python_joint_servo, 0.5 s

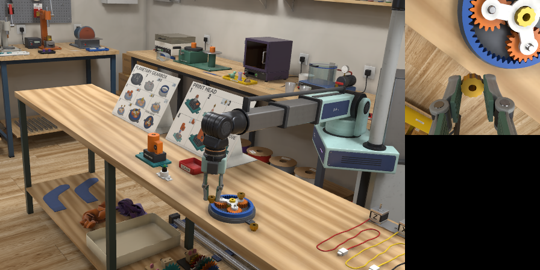R joints -52 94 187 187 0 -94 -35, 565 653 84, 0 0 -100, -100 6 0, 24. Torso joints 613. Base. Camera 504 1917 707, 8 -94 -32, -99 -10 5
arm.servo_j([-0.903, 1.641, 0.187, 0.187, 0.000, -1.639, -0.610])
arm.gripper.move(0.024)
torso.move(0.613)
base.move(0.000, 0.000, 0.000)

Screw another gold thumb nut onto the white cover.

arm.servo_j([-0.887, 1.653, 0.167, 0.167, 0.003, -1.652, -1.791])
arm.gripper.move(0.000)
